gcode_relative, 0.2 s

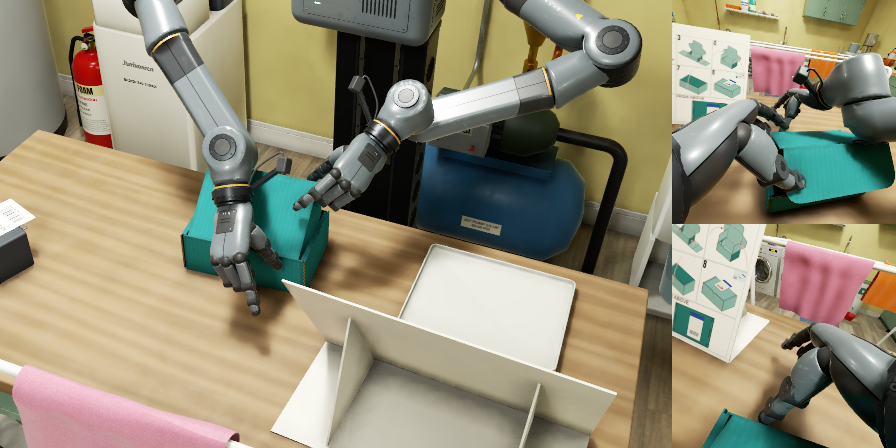R 684 54 71, 1 43 -90, 100 3 3, 68, tips 17 -12 122, 29 101 125, 6 44 74, -13 40 66. L 516 68 143, 19 -68 -71, -97 -22 -5, 51, tips 18 0 124, 28 -91 125, 6 -44 75, -13 -40 67. Base. Camera 1551 480 1001, -73 -26 -64, -36 93 3

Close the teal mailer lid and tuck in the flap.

T1 G91 G1 X0.0 Y0.0 Z0.0 A0.0 B0.0 C0.0 S68.5
T2 G91 G1 X2.5 Y0.4 Z-3.0 A0.7 B-2.6 C-0.2 S47.3
T2 M100 (thumb) 0.0 -5.0 -0.1
T2 M100 (index) -0.3 -0.2 -0.1
